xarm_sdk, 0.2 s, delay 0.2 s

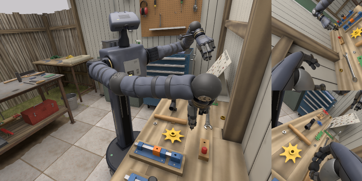R 625 -105 152, 0 2 -100, -54 84 1, 23, tips 15 26 124, 24 63 125, 6 64 126, -10 42 56, -22 41 51. L 462 280 302, 38 5 -92, -66 72 -23, 47, tips 15 -16 124, 24 -78 126, 7 -78 125, -10 -40 66, -21 -39 59. Base. Camera 850 -530 508, -73 54 -42, 62 78 -8
right.set_servo_cartesian([625.1, -104.9, 152.4, 179.2, 0.3, -147.1])
right.set_gripper_position(200)
right.move_thumb(15.4, 25.8, 124.4)
right.move_index(23.8, 63.1, 124.9)
right.move_middle(5.7, 63.6, 125.7)
right.move_ring(-10.3, 42.3, 55.9)
right.move_little(-21.9, 41.5, 51.0)
left.set_servo_cartesian([461.8, 280.0, 302.3, -166.0, 18.0, -132.9])
left.set_gripper_position(418)
left.move_thumb(15.0, -15.8, 124.5)
left.move_index(23.6, -77.8, 125.6)
left.move_middle(6.8, -78.2, 125.1)
left.move_ring(-9.7, -40.4, 66.2)
left.move_little(-21.1, -39.3, 59.2)
base.move(0.0, 0.0, 0.0)

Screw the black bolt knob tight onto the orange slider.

right.set_servo_cartesian([596.6, -159.1, 152.9, 179.5, 0.2, -123.5])
right.set_gripper_position(67)
right.move_thumb(16.1, 40.9, 120.5)
right.move_index(22.9, 57.8, 123.5)
right.move_middle(5.5, 56.1, 122.7)
right.move_ring(-10.0, 43.2, 55.5)
right.move_little(-21.4, 41.1, 51.4)
left.set_servo_cartesian([461.9, 280.1, 302.2, -166.0, 18.0, -132.9])
left.set_gripper_position(423)
left.move_thumb(14.9, -16.0, 124.5)
left.move_index(23.5, -77.8, 125.2)
left.move_ring(-9.8, -40.3, 65.5)
left.move_little(-20.9, -39.4, 59.3)
base.move(-0.1, 0.0, 0.0)
